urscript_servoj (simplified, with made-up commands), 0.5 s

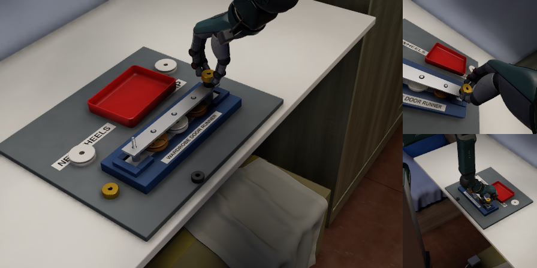R joints 73 71 109 -40 9, 225 -469 91, 11 -3 -99, 17 -98 4, 21, tips 16 28 124, 24 64 126, 6 65 125. Torso joints 937. Base. Camera 600 249 639, -34 -68 -65, -88 47 -3
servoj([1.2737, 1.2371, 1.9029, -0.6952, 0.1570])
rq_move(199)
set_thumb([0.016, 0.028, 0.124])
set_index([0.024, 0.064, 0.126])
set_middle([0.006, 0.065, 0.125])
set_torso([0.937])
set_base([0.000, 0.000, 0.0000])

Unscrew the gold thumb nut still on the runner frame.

servoj([1.2245, 1.2287, 1.9227, -0.7531, -0.4852])
rq_move(238)
set_thumb([0.015, 0.036, 0.122])
set_index([0.023, 0.060, 0.125])
set_middle([0.006, 0.060, 0.124])
set_base([0.000, 0.000, 0.0002])
